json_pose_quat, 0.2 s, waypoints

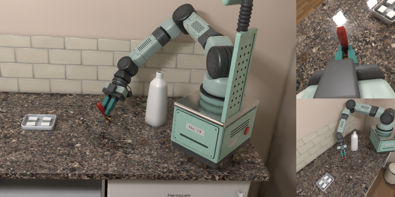R 436 138 64, -13 72 -69, 99 17 -1, 18. Camera -579 1098 844, 56 -69 -45, -75 -66 7
{"arm": {"position": [0.436, 0.138, 0.064], "rotation": [0.305, -0.595, -0.700, -0.252], "gripper": 0.018}}

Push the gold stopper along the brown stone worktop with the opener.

{"arm": {"position": [0.437, 0.133, 0.066], "rotation": [0.330, -0.587, -0.689, -0.270], "gripper": 0.000}}
